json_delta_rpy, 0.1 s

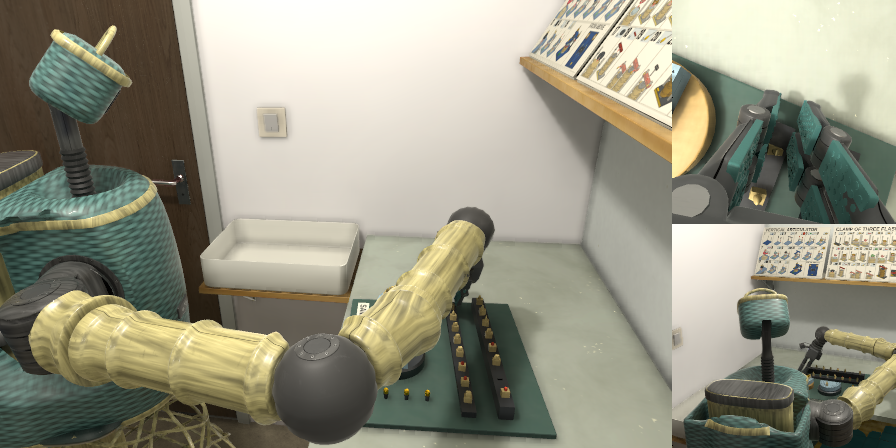R 786 50 57, -1 47 -88, 100 1 0, 19. Base. Camera 554 -885 646, -2 91 -40, 100 0 -4

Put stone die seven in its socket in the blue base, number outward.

{"arm": {"position": {"x": -0.1, "y": 0.0, "z": -0.6}, "grip": 0.00}}
